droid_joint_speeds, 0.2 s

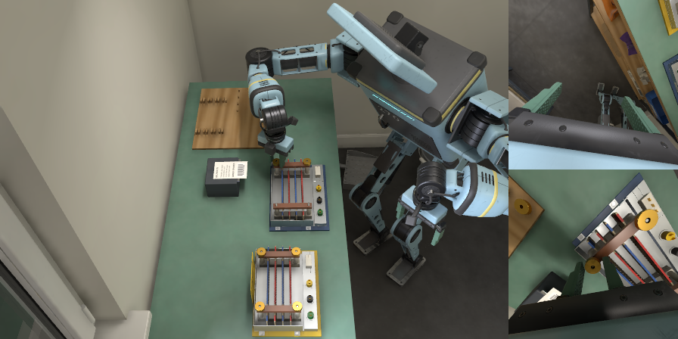R joints 115 46 -81 110 88 -97 -133, 488 -210 91, 0 -1 -100, -29 96 -1, 34. L joints 141 65 -92 118 106 -101 54, 429 316 201, -1 0 -100, 0 -100 0, 110. Torso joints 358. Base. Camera 1243 714 1445, -38 -53 -76, -76 64 -7

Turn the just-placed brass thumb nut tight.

[-0.03, 0.01, 0.05, -0.01, -0.01, -0.01, -1.63, 0.69, 0.00, 0.00, 0.00, 0.00, 0.00, 0.00, 0.00, 0.00, 0.000, 0.000, 0.000, 0.00]
